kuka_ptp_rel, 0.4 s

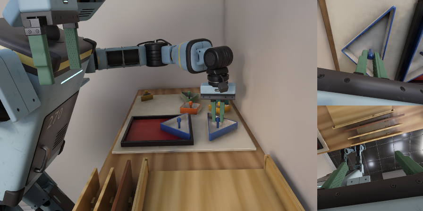R joints 40 130 23 120 -36 98 -142, 281 -329 1231, 0 0 -100, 0 -100 0, 110. L joints 115 20 -87 71 89 -92 -49, 600 119 953, 0 0 -100, -99 17 0, 14. Torso joints 417. Base. Camera 485 -786 1315, -9 94 -32, 100 7 -6

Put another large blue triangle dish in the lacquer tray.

R: PTP_REL {A1 0.31, A2 0.23, A3 0.30, A4 -0.44, A5 0.31, A6 0.40, A7 -0.08}
L: PTP_REL {A1 5.18, A2 6.45, A3 1.51, A4 12.83, A5 4.42, A6 -4.20, A7 -10.27}
L: GRIP(8.3)
SET_torso({t1 -2.8})
